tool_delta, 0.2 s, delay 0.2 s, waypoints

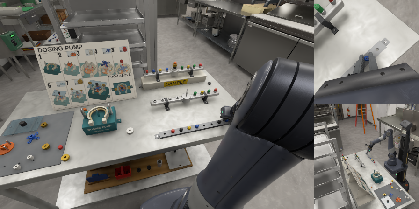R 343 515 442, 11 87 48, 97 1 -24, 15. Base. Camera 543, 0 69 73, 100 0 0

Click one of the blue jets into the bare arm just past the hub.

R508499486500500500485 B500500500
